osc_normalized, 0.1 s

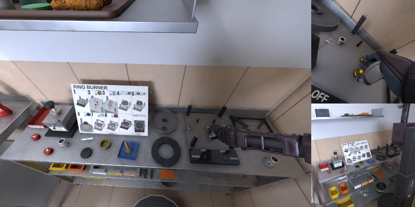R 468 -285 55, 0 -1 -100, 100 -5 0, 22, tips 12 22 104, 20 56 105, 5 56 105, -8 33 55, -18 33 50. Base. Camera 129 1 676, 67 4 -74, 5 -100 0

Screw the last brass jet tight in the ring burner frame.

[-0.001, 0.002, 0.000, 0.001, -0.003, 0.298, 0.46, 0.000, 0.000, 0.000, 0.000, 0.000, 0.000, 0.000, 0.000, 0.000, 0.000, 0.000, 0.000, 0.000, 0.000, 0.000, 0.000, 0.000, 0.000]
